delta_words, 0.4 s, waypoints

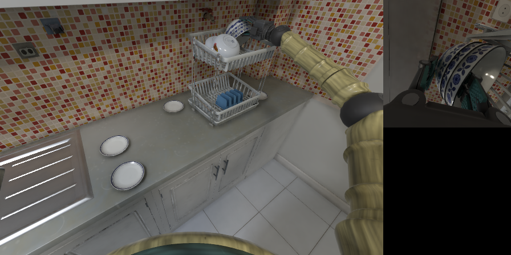R 284 158 1021, -56 -6 83, -3 100 5, 50. Base. Camera 1495, 0 67 74, 100 0 0

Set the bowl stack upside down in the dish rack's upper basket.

R right 3 down 15 near 1 tipnear 5 tipright 3 open 1 B500500500
